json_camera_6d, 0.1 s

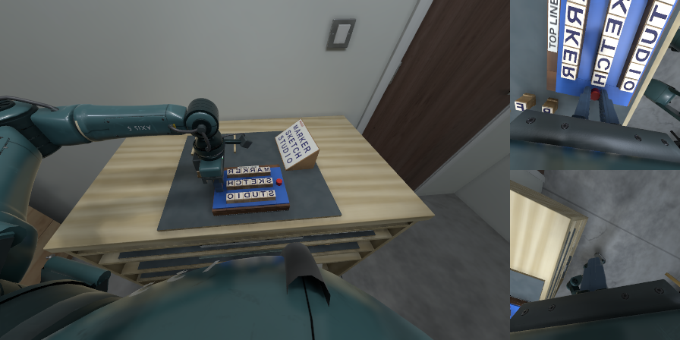R 490 89 297, 0 69 72, 69 52 -50, 0. L -101 42 488, 1 69 72, 9 72 -69, 16. Base. Head 12 46. Camera 435, 0 -70 -72
{"right": {"position": [0.490, 0.089, 0.297], "rotation": [0.726, -0.498, 0.474, 0.687, 0.525, -0.502], "gripper": 0.000}, "left": {"position": [-0.101, 0.042, 0.488], "rotation": [0.996, -0.071, 0.056, 0.090, 0.718, -0.690], "gripper": 0.016}, "base": [0.000, 0.000, 0.000], "head": [0.215, 0.798]}

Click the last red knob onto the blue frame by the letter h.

{"right": {"position": [0.490, 0.089, 0.297], "rotation": [0.726, -0.498, 0.474, 0.687, 0.525, -0.502], "gripper": 0.000}, "left": {"position": [-0.101, 0.042, 0.488], "rotation": [0.996, -0.071, 0.056, 0.090, 0.718, -0.690], "gripper": 0.031}, "base": [0.000, 0.000, 0.000], "head": [0.214, 0.798]}
